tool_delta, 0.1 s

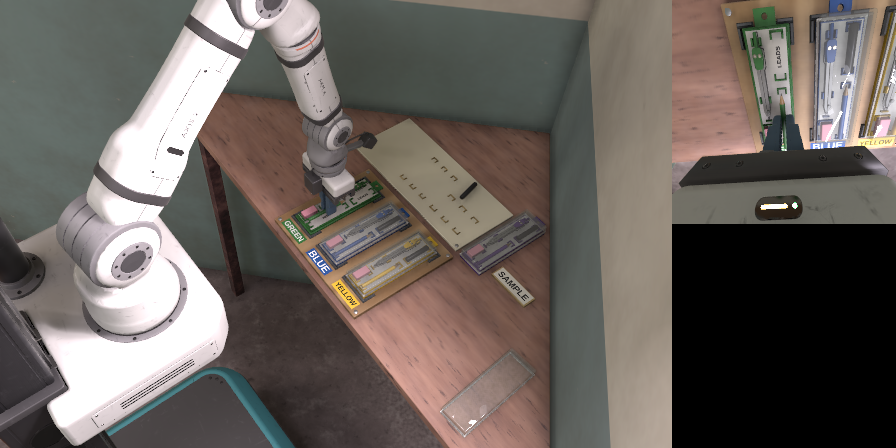R -17 1103 884, 0 100 0, 57 0 -82, 6. Base. Camera 1151, 0 80 61, 100 0 0

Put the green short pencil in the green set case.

R501501507500500500494 B500500500
